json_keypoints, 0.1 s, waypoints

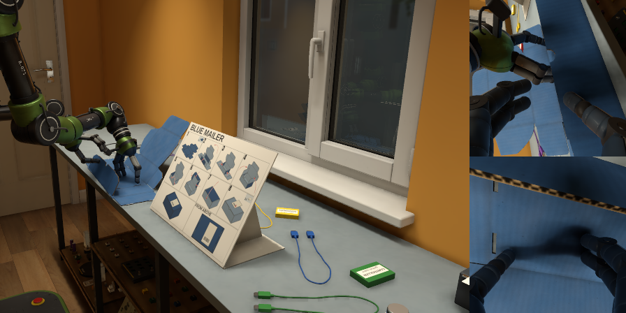R 481 -35 20, 7 3 -100, -25 97 1, 77, tips 0 -48 146, 12 46 147, -12 47 146. L 410 75 87, 65 -63 -44, -32 30 -90, 37, tips 0 27 144, 12 -27 146, -12 -27 146. Base. Camera -60 -1471 533, 56 78 -28, 82 -57 2
{"right": {"points": [471.9, -38.8, 139.6, 492.7, -82.3, 19.5, 468.8, 11.8, 20.5], "thumb": [0.0, -47.6, 145.8], "index": [11.5, 46.3, 146.5], "middle": [-11.5, 46.9, 146.4]}, "left": {"points": [332.2, 149.8, 139.0, 400.5, 83.3, 60.7, 418.7, 66.0, 112.3], "thumb": [0.0, 27.1, 144.4], "index": [11.5, -27.4, 146.4], "middle": [-11.5, -27.4, 146.3]}, "base": [0.0, 0.0, 0.000]}

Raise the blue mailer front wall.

{"right": {"points": [470.4, -40.1, 132.2, 491.5, -86.5, 11.8, 465.7, 14.1, 13.3], "thumb": [0.0, -48.4, 145.5], "index": [11.5, 56.3, 147.4], "middle": [-11.5, 47.2, 146.4]}, "left": {"points": [318.1, 144.4, 156.6, 376.4, 88.2, 62.5, 402.2, 63.2, 114.9], "thumb": [0.0, 30.6, 144.7], "index": [11.5, -32.4, 146.4], "middle": [-11.5, -32.4, 146.3]}}
